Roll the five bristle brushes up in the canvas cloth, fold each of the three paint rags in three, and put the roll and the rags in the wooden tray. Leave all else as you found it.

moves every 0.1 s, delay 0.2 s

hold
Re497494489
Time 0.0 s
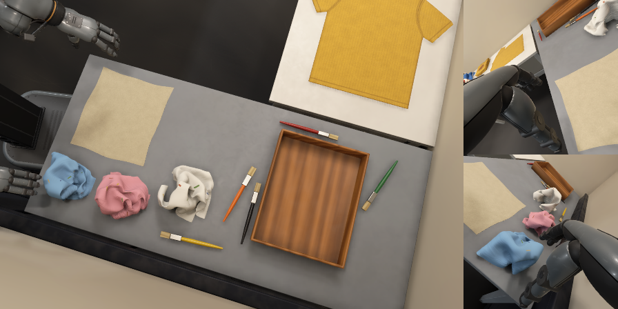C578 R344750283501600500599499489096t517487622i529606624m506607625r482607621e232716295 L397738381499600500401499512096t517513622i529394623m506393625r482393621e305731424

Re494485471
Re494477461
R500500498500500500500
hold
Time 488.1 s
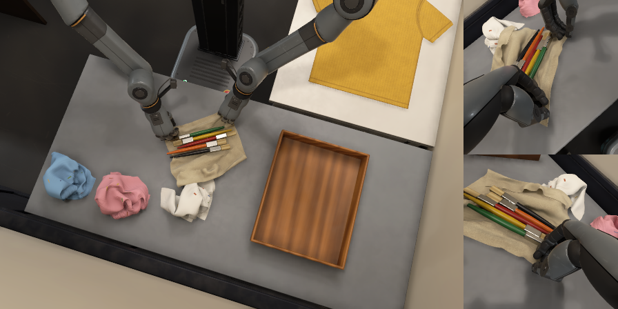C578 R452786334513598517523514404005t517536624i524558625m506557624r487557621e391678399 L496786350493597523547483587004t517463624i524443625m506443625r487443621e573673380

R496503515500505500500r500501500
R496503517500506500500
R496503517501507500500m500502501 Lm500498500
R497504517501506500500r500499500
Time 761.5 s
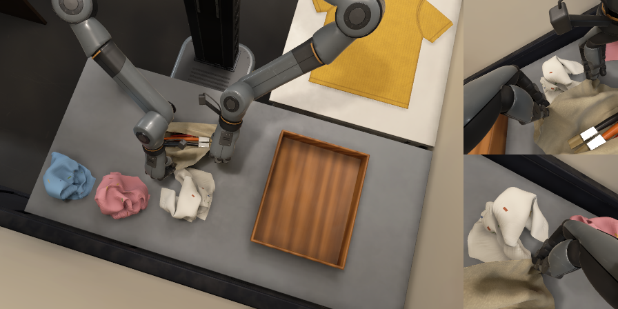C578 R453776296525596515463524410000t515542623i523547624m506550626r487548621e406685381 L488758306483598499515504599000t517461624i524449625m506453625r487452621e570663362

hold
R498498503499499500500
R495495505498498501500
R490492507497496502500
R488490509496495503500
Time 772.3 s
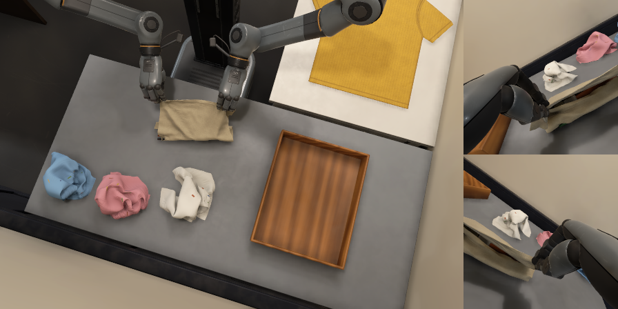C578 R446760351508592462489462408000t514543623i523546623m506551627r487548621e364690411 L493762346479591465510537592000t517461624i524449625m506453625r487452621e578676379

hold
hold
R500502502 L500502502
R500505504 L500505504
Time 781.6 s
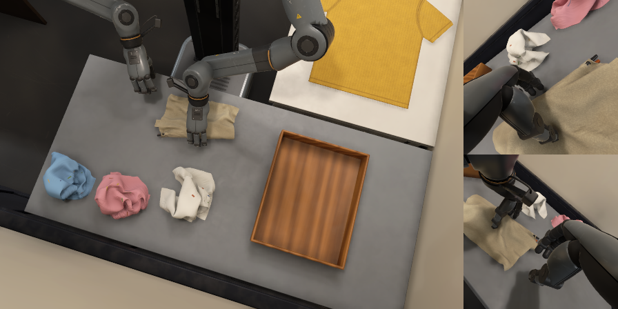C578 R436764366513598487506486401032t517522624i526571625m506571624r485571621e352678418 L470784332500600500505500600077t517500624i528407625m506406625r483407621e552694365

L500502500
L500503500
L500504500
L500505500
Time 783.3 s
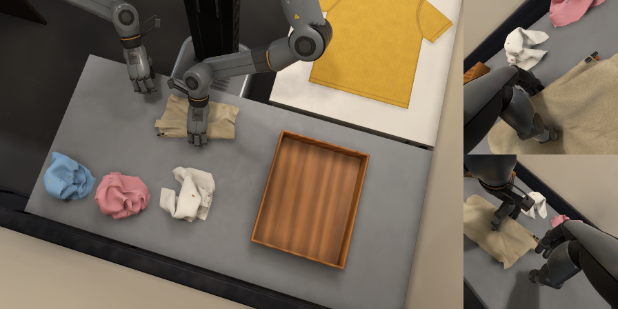C578 R436763366513598487506486401032t517522624i526571625m506571624r485571621e352678418 L470787332500600500505500600072t517498623i527411625m506408624r484410621e550694365

Lt500494500i499505500m500505500r500505500
Lt500494500i499505500m500505500r500505500
Lt501494500i500505500m500505500r500505500
Lt501494500i500505500m500505500r500505500
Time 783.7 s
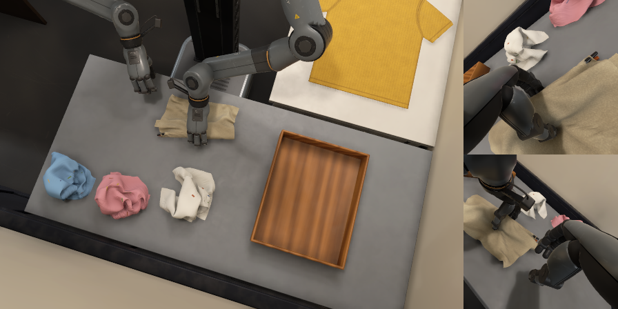C578 R436763366513598487506486401032t517522624i526571625m506571624r485571621e352677418 L470787332499600500505500600063t516494623i527415625m506413624r484415621e550694365

Lt501494500i500505500m500505500r500505500
Lt500494500i500505500m500504500r500505500
Li500505500m500504500r500505500
Lt500499500i500505500m500504500r500505500
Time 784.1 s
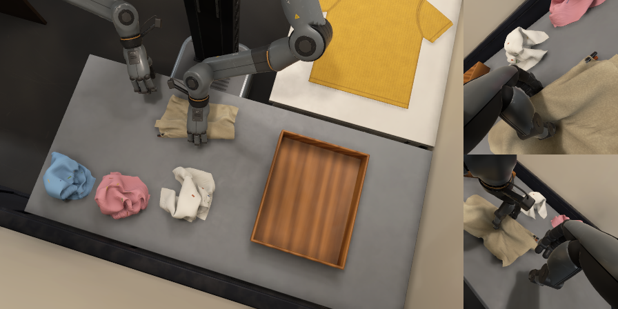C578 R436763366513598487506486401032t517522624i526571625m506571624r485571621e352677418 L470787332499600500505500600055t517490623i527419625m506419624r485421621e550694365

Li500505500m500504500r500506500
Li500505500m500505500
Li500505500m500505500r501506499
Li500505500m500505500r501506499
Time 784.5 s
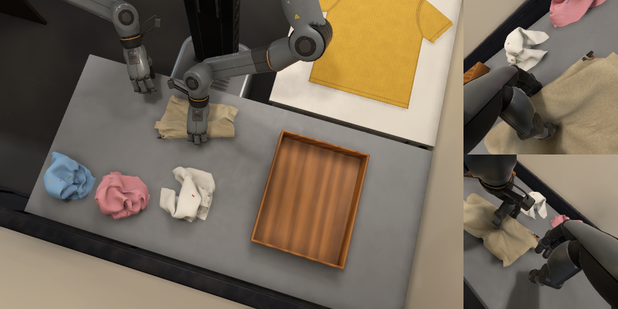C578 R436763366513598487506486401032t517522624i526571625m506571624r485571621e352677418 L470787332499600500505500600053t517491623i526422625m506422624r485425622e550694365

Li500505500m500505500r501506500
Li499505500m500505500r500505500
Li499506500m500505500r500506500
L501503502501500499500i499506500m500505500r501507499
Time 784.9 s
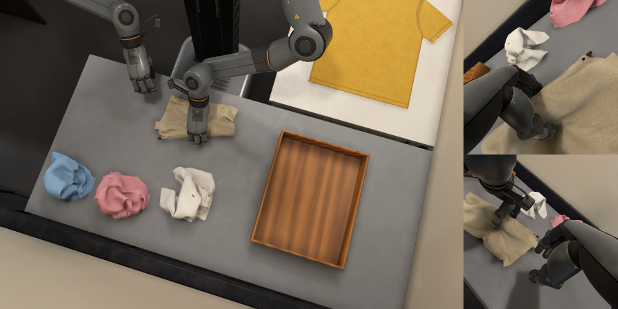C578 R436763366513598487506486401032t517522624i526571625m506571624r485571621e352677418 L470787332499600500505500600050t517492623i526424625m506427625r485431621e550694365

Li499507500m500506500r501506499
Li499507499m500506499r501506500
Li499508499m500506499r500505500
Li499508499m500506499r500505500
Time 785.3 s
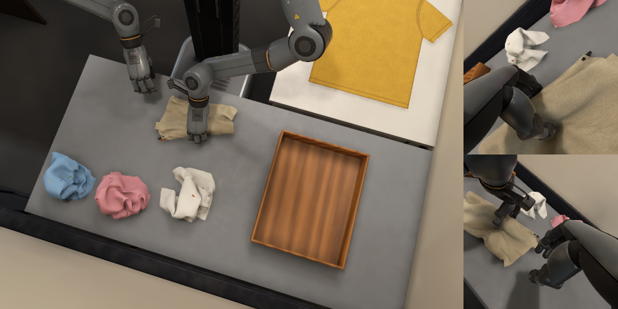C578 R436763366513598487506486401032t517522624i526571625m506571624r485571621e352677418 L470787332500600500505500600046t517492623i526427625m506431625r486437621e550694365

Lm500505500r501506499
Li499506499m500504500r501506500
Li499506499m500504500r501506500
Li499506500m500505500r501506500
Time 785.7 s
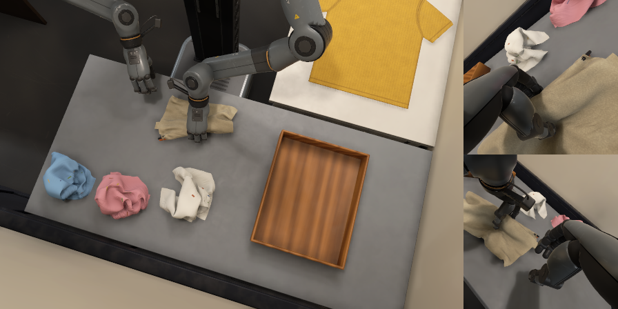C578 R436763366513598487506486401032t517522624i526571625m506571624r485571621e352677418 L470787332500600500505500600039t517491623i525433625m506438624r486442621e550694365

Lm500505500r501507499
Li499506500m500505500
Li499507499m500505500
Li499508499m500505500
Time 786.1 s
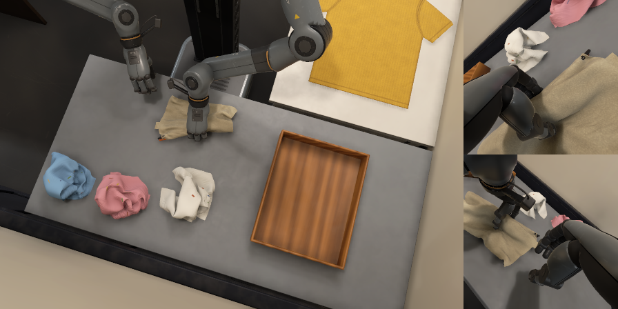C578 R436763366513598487506486401032t517522624i526571625m506571624r485571621e352677418 L470787332500600500505500600036t517492623i525437625m506443625r487448622e550694365

R500500500 Li499508499m500505500
Li499508499m500506499
Li499508499
Lt500487500i500505498m500502499
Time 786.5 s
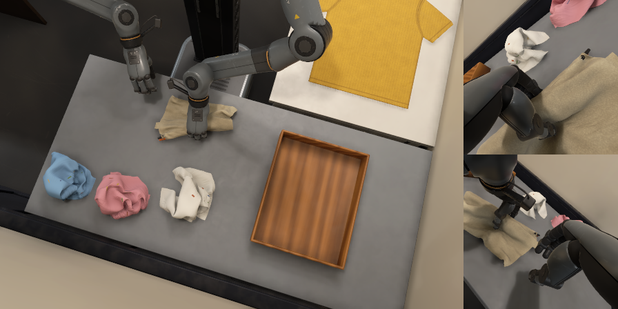C578 R436763366513598487506486401032t517522624i526571625m506571624r485571621e352677418 L470787332500600500504500600031t517492623i525441626m506448625r487451621e550694364

Lt501480499i499508497m500503498
Lt501475498i499510496m500505498
Lt502479497i499510497m500506498
L501502499t502481497i499509497
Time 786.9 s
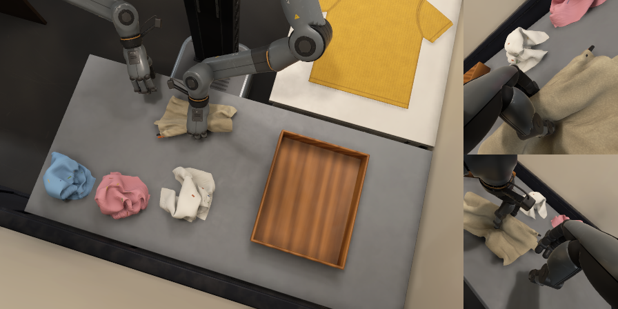C578 R436763366513598487506486401032t517522624i526571625m506571624r485571621e352678418 L470787332500600500505500600019t516485623i524447624m506452624r487452621e550694365

Lt502482497i499508498
Lt501481496i499509497
Lt501480496
Li499510496
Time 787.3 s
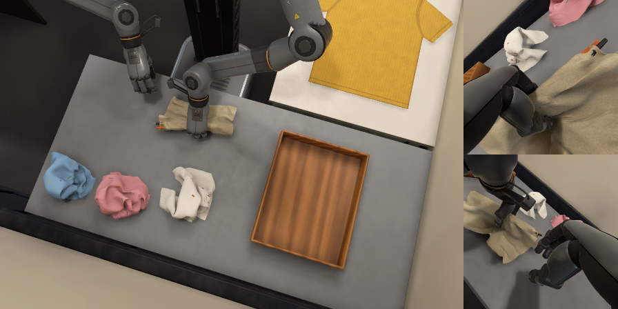C578 R436763366513598487506486401032t517522624i526571625m506571624r485571621e352677418 L470787332500600501505499600012t517480623i524452624m506452625r487451621e550694364

Lt502480496
hold
hold
hold
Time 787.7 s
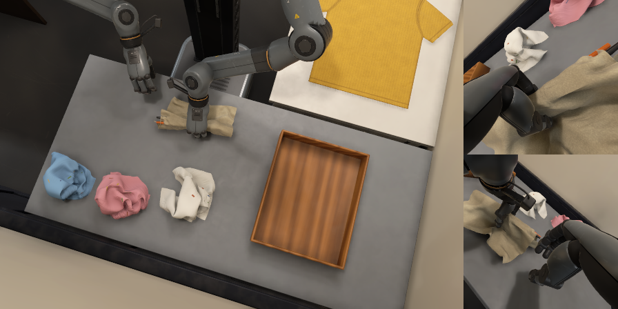C578 R436763366513598487506486401032t517522624i526571625m506571624r485571621e352677418 L470787332500600501505499600010t516479623i524452624m506453625r487451621e550694364

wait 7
Lt502479496
hold
hold
hold
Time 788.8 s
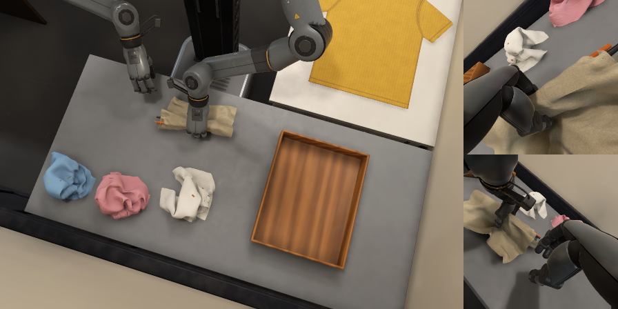C578 R436763366513598487506486401032t517522624i526571625m506571624r485571621e352677418 L470787332500600501505499600010t516480623i524453624m506453625r487451621e550694364

hold
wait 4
L501502499
L501500499
L501496498
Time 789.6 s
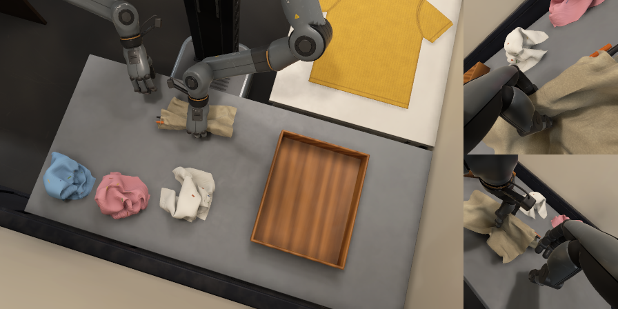C578 R436763366513598487506486401032t517522624i526571625m506571624r485571621e352677418 L470787332500600501505499600010t516479624i524453624m506453625r487451621e550694364

L500493497
L499490497
L500488498
L501486496500501500500
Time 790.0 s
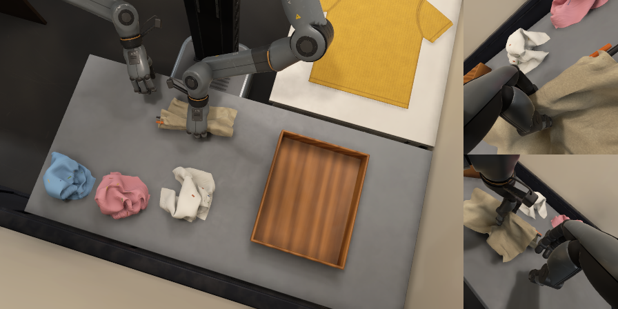C578 R436764366513598487506486401032t517522624i526571625m506571624r485571621e352678418 L470784332500600501505499600010t516479624i524452624m506453625r487451621e551693364

L502484494501502500500
L504483493502502500500
L505483491502503500500e508484493
L505482491502503500500e508483492
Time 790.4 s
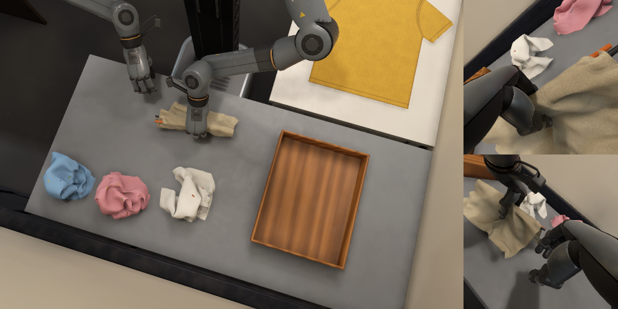C578 R436763366513598487506486401032t517522624i526571625m506571624r485571621e352677418 L471778330500600502507498600010t515479624i524452624m506453625r487451621e553690363

Re500498497 L505481491502503499500
L505481491502504499500
L505483491502503500500
L504486493502502500500
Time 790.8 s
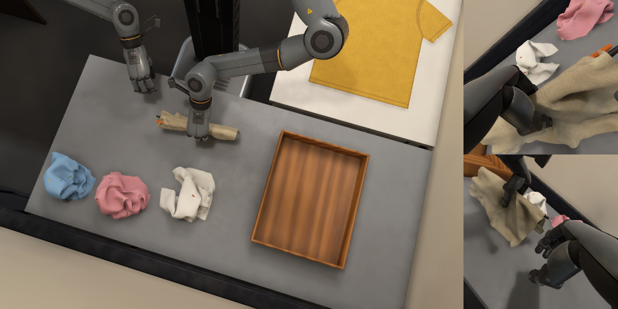C578 R436763366513598487506486401032t517522624i526571625m506571624r485571621e352677417 L473771326501600504510496599010t515479624i524452624m506453625r487451621e557683360

L503491496501502500500
L501495498
hold
hold
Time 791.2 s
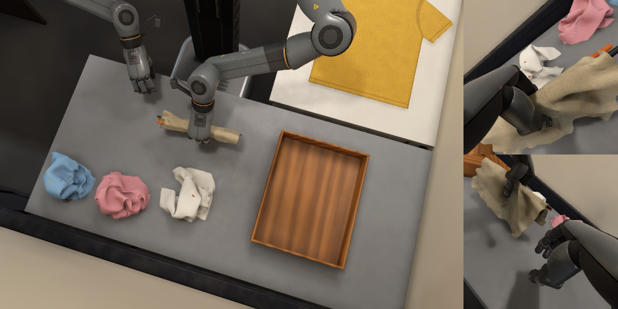C578 R436763366513598487506486401032t517522624i526571625m506571624r485571621e352677417 L475765323501600507515493599010t515478624i524452624m506453625r487451621e560678359

L500500500
hold
hold
hold
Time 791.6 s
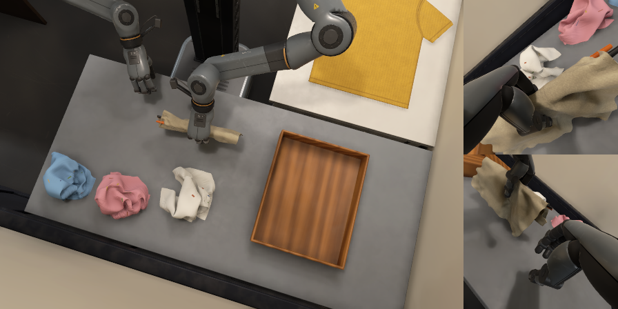C578 R436764366513598487506486401032t517522624i526571625m506571624r485571621e352677417 L474765323501600506515493599010t515478624i524452624m506453625r487451621e560678359

hold
hold
hold
hold
hold
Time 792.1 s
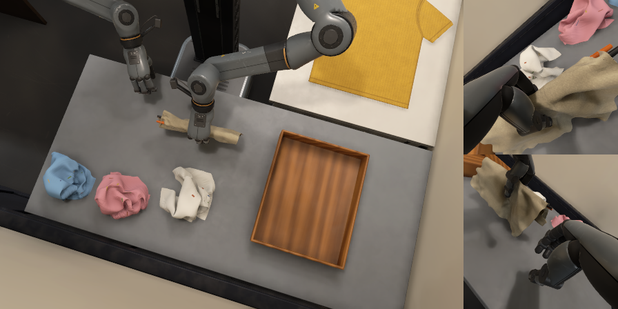C578 R436764366513598487506486401032t517522624i526571625m506571624r485571621e352677417 L474765323501600506515493599010t515478624i524452624m506453625r487451621e560678359

L505499497
L511499494500501500500
L518498490
L523497487501502500500
L526497486500502500500
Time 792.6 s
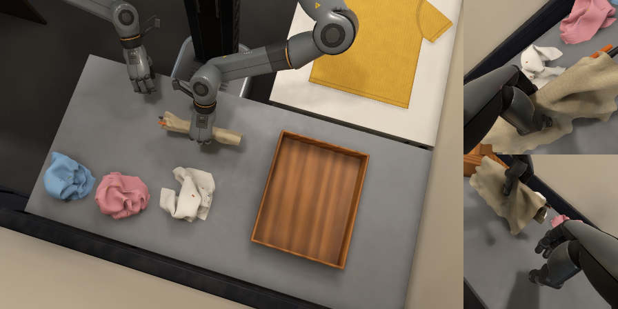C578 R436764366513598487506486401032t517522624i526571625m506571624r485571621e352677417 L477765322501600506515493599010t515478624i524452624m506453625r487451621e561677360

L526497486500502500500e513484505
L526497486500502500500e512482504
L525497485500502500500
L521497487500502500500
